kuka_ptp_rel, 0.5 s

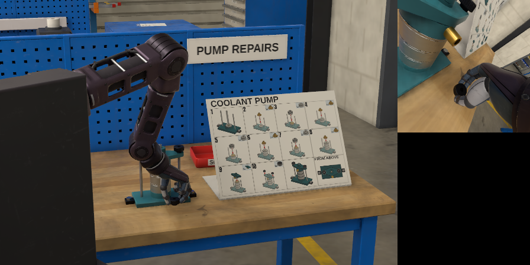R joints 28 112 -95 116 37 -53 154, 111 -568 44, 0 0 -100, -32 -95 0, 23, tips 12 20 104, 20 56 105, 5 55 104, -9 36 47, -18 35 43. Torso joints 675. Base. Camera -1010 488 712, 67 -68 -30, -72 -70 0

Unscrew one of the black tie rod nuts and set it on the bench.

PTP_REL {A1 -0.01, A2 -4.14, A3 -2.33, A4 -3.01, A5 -2.50, A6 0.43, A7 3.20}
GRIP(7.7)
SET_thumb({thumb_x 0.7, thumb_y 7.2, thumb_z -3.0})
SET_index({index_x 0.0, index_y -3.3, index_z -1.1})
SET_middle({middle_x 0.3, middle_y -2.7, middle_z -1.6})
